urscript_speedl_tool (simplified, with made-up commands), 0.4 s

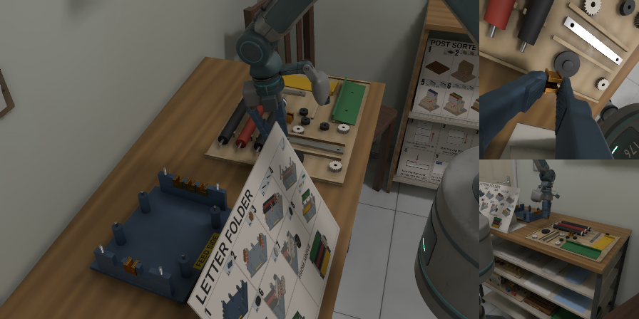R 78 710 921, 21 98 2, 97 -21 -13, 19. Base. Camera 816, -2 65 76, 100 3 0

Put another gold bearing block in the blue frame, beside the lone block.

speedl(in_tool([-0.176, -0.197, -0.067, 0.05, 0.21, -0.56]), a=5)
rq_move(232)
set_base([0.000, 0.000, 0.000])
